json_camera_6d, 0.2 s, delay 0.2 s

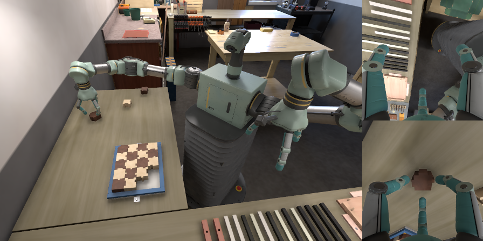R -494 -56 1051, -2 76 64, 90 -27 35, 62, tips 0 -39 147, 34 19 147, -34 19 147. L 282 71 567, -2 76 64, -75 -44 49, 142, tips 0 82 147, 71 -41 147, -71 -41 147. Base. Camera 703, 3 -76 -64
{"right": {"position": [-0.494, -0.056, 1.051], "rotation": [-0.439, -0.587, 0.681, 0.898, -0.266, 0.350], "gripper": 0.062, "thumb": [0.000, -0.039, 0.147], "index": [0.034, 0.019, 0.147], "middle": [-0.034, 0.019, 0.147]}, "left": {"position": [0.282, 0.071, 0.567], "rotation": [-0.662, 0.471, -0.583, -0.749, -0.441, 0.495], "gripper": 0.142, "thumb": [0.000, 0.082, 0.147], "index": [0.071, -0.041, 0.147], "middle": [-0.071, -0.041, 0.147]}, "base": [0.000, 0.000, 0.000]}

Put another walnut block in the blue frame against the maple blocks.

{"right": {"position": [-0.493, -0.041, 1.063], "rotation": [-0.431, -0.589, 0.684, 0.902, -0.262, 0.343], "gripper": 0.062, "thumb": [0.000, -0.040, 0.147], "index": [0.034, 0.020, 0.147], "middle": [-0.034, 0.019, 0.147]}, "left": {"position": [0.282, 0.071, 0.567], "rotation": [-0.662, 0.471, -0.583, -0.749, -0.441, 0.494], "gripper": 0.142, "thumb": [0.000, 0.082, 0.147], "index": [0.071, -0.041, 0.147], "middle": [-0.071, -0.041, 0.147]}, "base": [0.000, 0.000, 0.000]}
